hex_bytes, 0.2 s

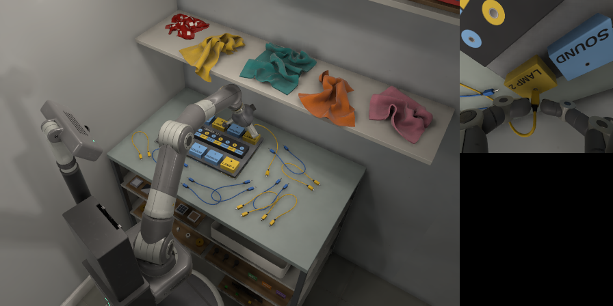R 116 1317 1335, 41 90 17, -33 -3 94, 12, tips 0 -20 157, 30 129 153, 0 15 160, -30 116 165. Base. Camera 1381, 0 74 67, 100 0 0

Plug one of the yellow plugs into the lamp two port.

7F18077CF7DCA57815EC48008008008008008008008008008008187E3800800800
